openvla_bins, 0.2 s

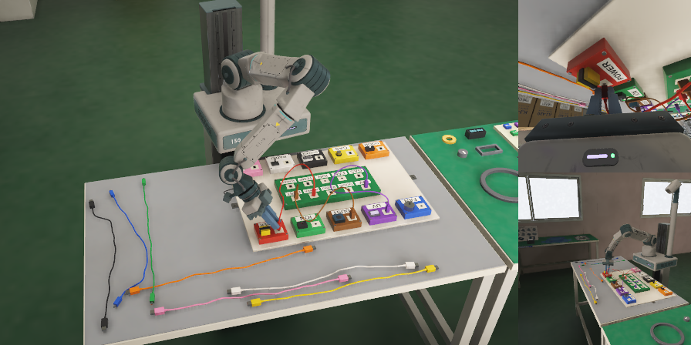R 51 156 1716, 60 73 34, 29 -59 75, 11. Base. Camera 1241, 0 -79 -62

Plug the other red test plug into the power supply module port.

128 133 132 128 128 128 0 128 128 128
